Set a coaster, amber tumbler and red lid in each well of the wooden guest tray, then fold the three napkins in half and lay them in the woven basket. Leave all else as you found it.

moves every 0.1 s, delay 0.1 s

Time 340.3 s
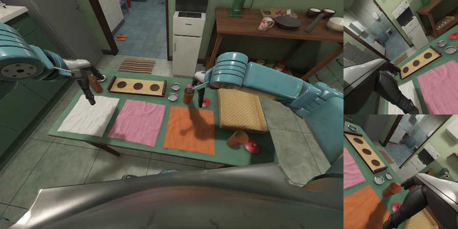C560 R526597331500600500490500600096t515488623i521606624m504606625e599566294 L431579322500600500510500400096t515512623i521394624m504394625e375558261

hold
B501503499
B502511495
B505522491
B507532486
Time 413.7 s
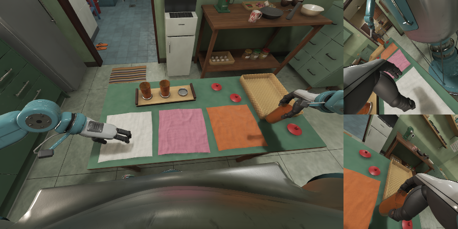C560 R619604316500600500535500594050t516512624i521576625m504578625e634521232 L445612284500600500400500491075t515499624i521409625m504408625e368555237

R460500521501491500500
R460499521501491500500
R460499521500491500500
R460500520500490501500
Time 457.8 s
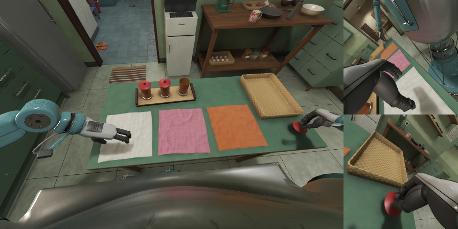C560 R661625308500600500543500590005t516536625i521553625m504558626e636528234 L445611284500600500400500491075t515499624i521409625m504408625e368555237

R481474508500498500500t499508498i500498500
R470481513500497500500
R462487516500496501500i500498500
R459491517500495501500t498503499i499500500m500495498
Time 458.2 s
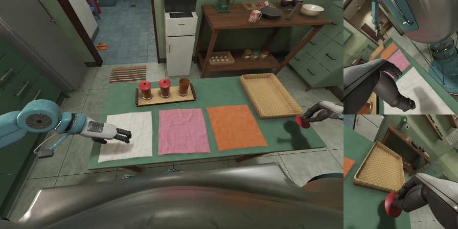C560 R653615311500600500541500591002t517538624i521551625m504558626e635525230 L445612284500600500400500491075t515499624i521409625m504408625e368555237

R458493518500494500500i499499500
R458494518500493500500i500501500
R458493518500493500500t498504498i500499499
R458494518500492501500i500500499
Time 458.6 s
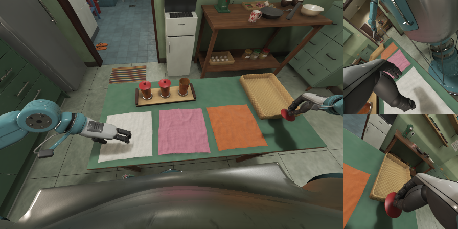C560 R636611318500600500533500594002t516537624i521551625m504558626e635527232 L445612284500600500400500491075t515499624i521409625m504409625e368555237

R458494518500492501500t498504499
R458493518501492500500
R458493518501492500500i500500501
R458493517500491500500
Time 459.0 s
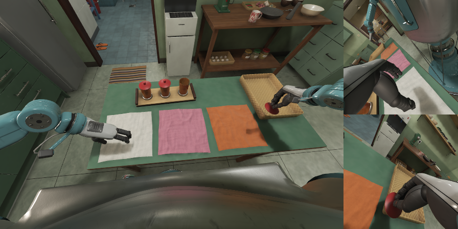C560 R618608326500600500522500598003t516537624i521551624m504558626e636531239 L445612284500600500400500491075t515499624i521409625m504408625e368555237

R458493518500491500500
R458493518500491500500
R458494518500491500500
R458493517500491501500
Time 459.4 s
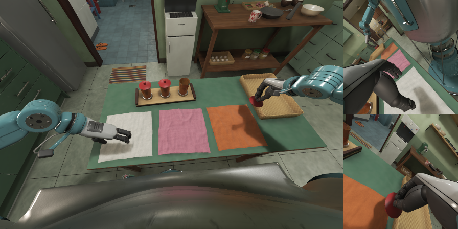C560 R600605334500600500509500600003t516537625i521551625m504558626e635537249 L445612284500600500400500491075t515499624i521409625m504408625e368555237

R458493517500491501500
R458493518500491500500e489511532
R458493518500491500500
R459493518501491500500
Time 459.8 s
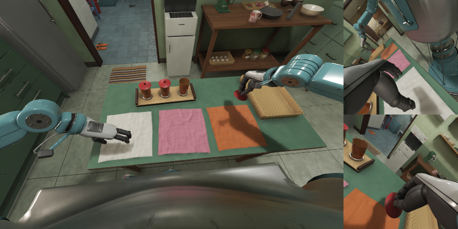C560 R582603341500600500496500600003t516537625i521551625m504558626e631543262 L445612284500600500400500491075t515499624i521409625m504408625e368555237

R458494517501491500500
R458493518500492500500
R458493518500492500500
R458493518500492500500
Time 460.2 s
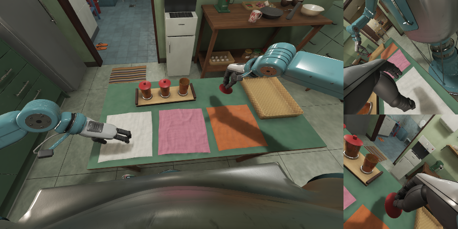C560 R564600349500600500483500599003t516537625i521551625m504558626e624547276 L445611284500600500400500491075t515499624i521409625m504408625e368555237

R458494517500493500500
R459495517501494500500
R460496517501495500500e472501527
R462498516500495500500
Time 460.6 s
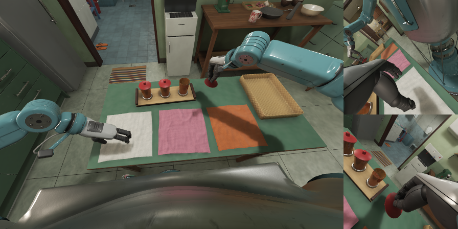C560 R549597356500600500474500597003t516537625i521551625m504558626e612550289 L445611284500600500400500491075t515499624i521409625m504408625e368555237

R464499515500496501500
R467500514500497501500
R470500513501498500500
R473500511
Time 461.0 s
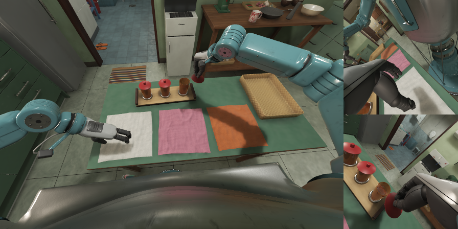C560 R531596363499600500467500594003t516537625i521551625m504558626e600551299 L445611284500600500400500491075t515499624i521409625m504409625e368555237

R477503510
R480506508
R485509506
R490511504
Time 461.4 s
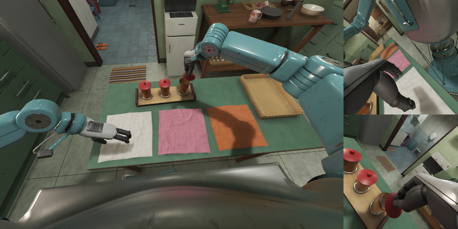C560 R522597367500600500466500594003t516537625i521551625m504558626e590552304 L445611284500600500400500491075t515499624i521409625m504409625e368555237

R495512502
R498510501
R499508501
R500506500
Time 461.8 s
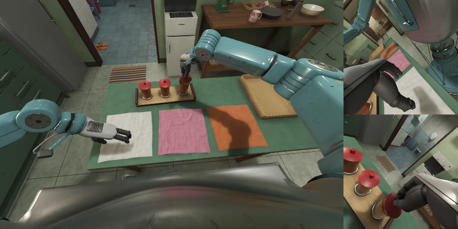C560 R518602369500600500466500594003t516537625i521551625m504558626e587554305 L445611284500600500400500491075t515499624i521409625m504408625e368555237

hold
hold
hold
R500501500
R499502500
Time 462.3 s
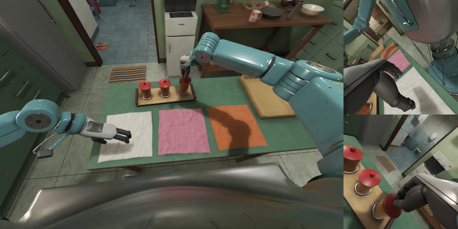C560 R518604369500600501466499594003t516537625i521551625m504558626e587555304 L445611284500600500400500491075t515499624i521409625m504409625e368555237

R498503499
R498504499
R499504500
R500504501e499498500
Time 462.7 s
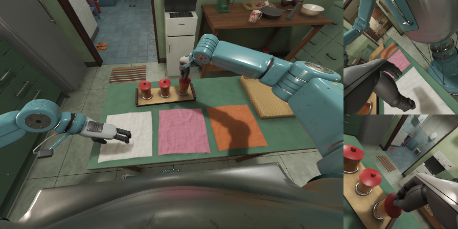C560 R517605369500600501466499594003t516537625i521551625m504558626e587556304 L445611284500600500400500491075t515499624i521409625m504408625e368555237

R500504500
R500504500
R500505500
R500503500
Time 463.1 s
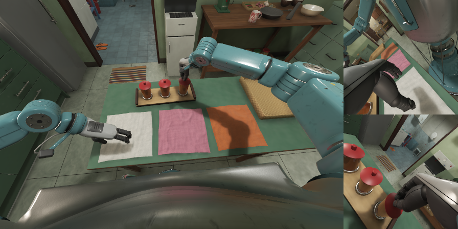C560 R517607369500600501467499594003t516537625i521551625m504558626e587556304 L445612284500600500400500491075t515499624i521409625m504408625e368555237

R500503500
R500502500
R500500500t497506498i500499499m500495498
hold
Ri500499499
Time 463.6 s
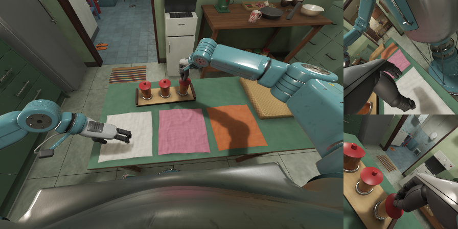C560 R517608369500600501466499594002t516537625i521551625m504557626e586556304 L445612284500600500400500491075t515499624i521409625m504408625e368555237

Rt498506498
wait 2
Rt498504498i500501500
R499500499t498503499
hold
R498500500
Rm501496498
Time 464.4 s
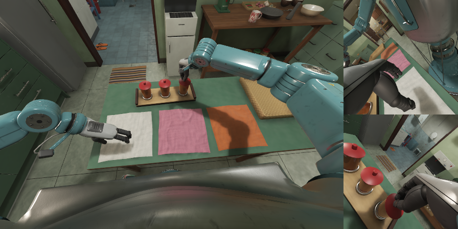C560 R517608369500600501466499594003t515536624i521551624m504557626e586556304 L445612284500600500400500491075t515499624i521409625m504409625e368555237

hold
hold
Rt499502499m500498499
Rt500501500m499500500
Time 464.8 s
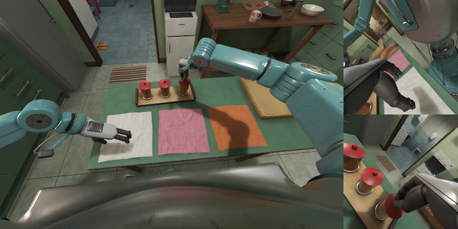C560 R517608369500600501466499594003t515536625i521551624m505557626e586556305 L445612284500600500400500491075t515499624i521409625m504409625e368555237

Rt500499500i500501500m499501500
Rt500498500i500502500m500502500
Rt500497500i500503500m500502500
Rt500497500i500504500m500503500
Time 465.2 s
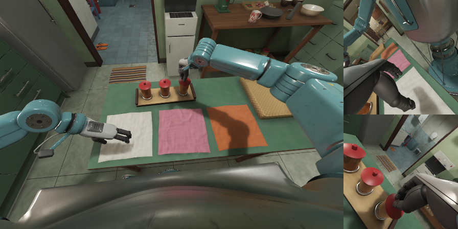C560 R517608369500600501466499594006t515535625i521552624m504559626e586557305 L445612284500600500400500491075t515499624i521409625m504408625e368555237

Rt500492500i500511501m500508500
Rt500489500i500516502m500512500
hold
Ri500509501
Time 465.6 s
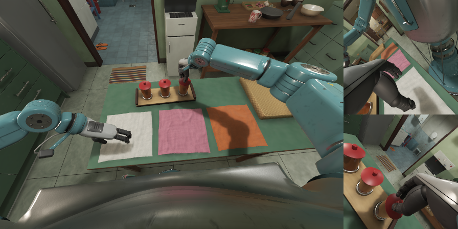C560 R517608369500600501466499594022t515528625i521562625m504566626e586556305 L445612284500600500400500491075t515499624i521409625m504408625e368555237

Rm500502499
hold
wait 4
R500499499t500497500i500503500m500502501
R500497499
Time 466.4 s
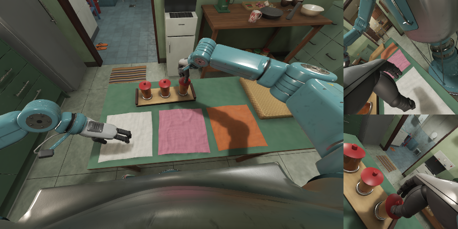C560 R517608369500600501466499594035t515522625i521571626m504572625e586556304 L445612284500600500400500491075t515499624i521409625m504408625e368555237

R500494500t500498500m500502500
R500492500
R500488500
R500485500
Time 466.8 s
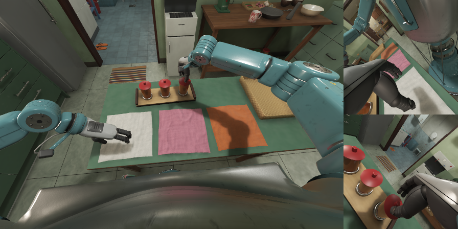C560 R517605368500600501466499594039t515520625i521574626m504574625e586556305 L445612284500600500400500491075t515499624i521409625m504408625e368555237

R497483497499499500500
R493484493499497500500
R488489488500494500500
R485496483500492500500
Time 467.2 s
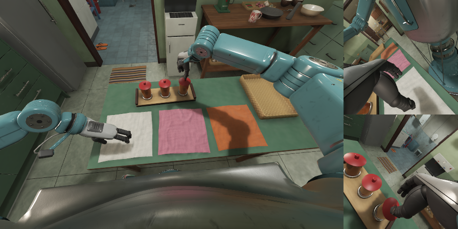C560 R515598366500600500464500593040t515520625i521574626m504574625e586553305 L445612284500600500400500491075t515499624i521409625m504409625e368555237

R483500482500489500500
R482502482500487500500
R482503482500486500500
R482503481499485500500
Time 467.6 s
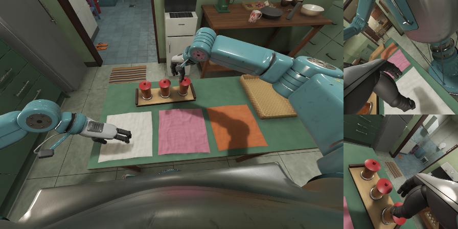C560 R508598360500600500451500587040t515520625i521574626m504574625e586553305 L445612284500600500400500491075t515499624i521409625m504408625e368555237

R483502482500484500500
R483502482500484500500e497498501
R483502482500484500500e496497502
R483502482500483500500
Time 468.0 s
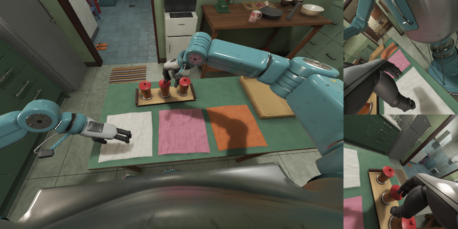C560 R500599351500600500430500572040t515520625i521574626m504574625e585554306 L445612284500600500400500491075t515499624i521409625m504409625e368555237

R483503481499483500500
R482502482499483500500
R483502482500484500500
R483503482500485500500
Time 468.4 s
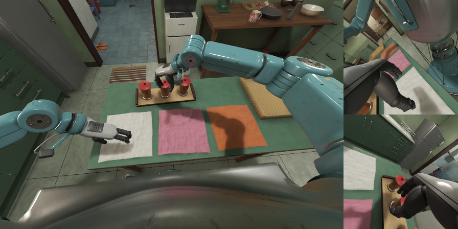C560 R492600343500600500415500552040t515520625i521574626m504574625e582554307 L445612284500600500400500491075t515499624i521409625m504408625e368555237

R484503483500487500500
R486502485499489500500
R488501487499491500500
R489501489500493500500
